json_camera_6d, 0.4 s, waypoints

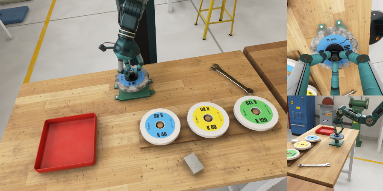R -55 -106 834, 9 62 78, 56 -68 47, 24, tips 0 -21 152, 18 10 152, -17 10 152. Base. Camera 697, -9 -63 -77
{"arm": {"position": [-0.055, -0.106, 0.834], "rotation": [-0.822, -0.397, 0.409, 0.562, -0.678, 0.473], "gripper": 0.024, "thumb": [0.000, -0.021, 0.152], "index": [0.018, 0.010, 0.152], "middle": [-0.017, 0.010, 0.152]}, "base": [0.000, 0.000, 0.000]}

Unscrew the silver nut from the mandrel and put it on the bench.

{"arm": {"position": [-0.055, -0.104, 0.834], "rotation": [-0.043, -0.776, 0.629, 0.996, -0.085, -0.037], "gripper": 0.025, "thumb": [0.000, -0.021, 0.152], "index": [0.019, 0.011, 0.152], "middle": [-0.019, 0.011, 0.152]}, "base": [0.000, 0.000, 0.000]}
